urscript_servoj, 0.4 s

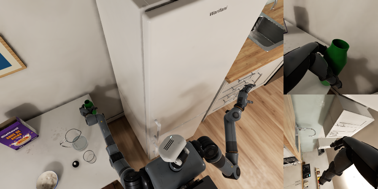R joints -40 24 50 124 -38 -36 28, 211 -739 1094, -10 -97 -22, 74 -22 64, 96, tips 17 -13 122, 29 106 123, 6 107 125, -18 107 121. L joints 40 12 3 57 2 -40 75, 820 288 850, 57 -49 -66, -64 -77 3, 96, tips 17 9 123, 29 -103 125, 6 -103 124, -18 -103 121. Torso joints 599. Camera -71 216 2217, 49 -23 -84, -47 -88 -4
servoj([-0.6955, 0.4168, 0.8682, 2.1599, -0.6708, -0.6251, 0.4883]) # right
rq_move(0) # right
set_thumb([0.017, -0.013, 0.122]) # right
set_index([0.029, 0.106, 0.123]) # right
set_middle([0.006, 0.107, 0.125]) # right
set_ring([-0.018, 0.107, 0.121]) # right
servoj([0.6995, 0.2091, 0.0504, 1.0006, 0.0287, -0.7058, 1.3071]) # left
rq_move(0) # left
set_thumb([0.017, 0.009, 0.123]) # left
set_index([0.029, -0.103, 0.125]) # left
set_middle([0.006, -0.103, 0.124]) # left
set_ring([-0.018, -0.103, 0.121]) # left
set_torso([0.599])

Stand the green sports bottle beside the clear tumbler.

servoj([-0.6960, 0.4176, 0.8683, 2.1607, -0.6700, -0.6262, 0.4878]) # right
set_index([0.029, 0.106, 0.124]) # right
servoj([0.7047, 0.2163, 0.0350, 0.9843, 0.0299, -0.6957, 1.3232]) # left
rq_move(8) # left
set_thumb([0.017, 0.007, 0.123]) # left
set_index([0.029, -0.102, 0.125]) # left
set_middle([0.006, -0.101, 0.124]) # left
set_ring([-0.018, -0.101, 0.121]) # left
